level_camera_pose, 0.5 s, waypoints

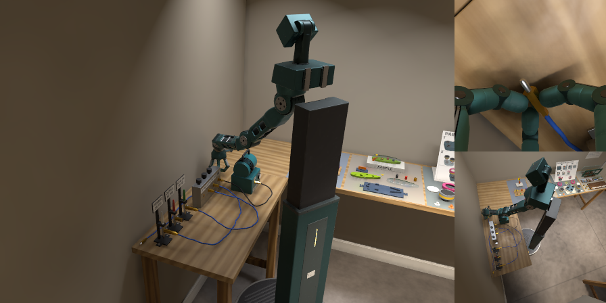R -44 1069 1980, -1 100 0, 5 0 -100, 12, tips 0 -12 133, 17 10 136, -10 6 134. Base. Camera 1930, 0 43 90, 100 -1 0
R489767745499600500505500400012t500500500i500500500m500500500 B500500500

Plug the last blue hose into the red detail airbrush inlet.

R484741742485599500500500400000t500507494i478488484m514492487
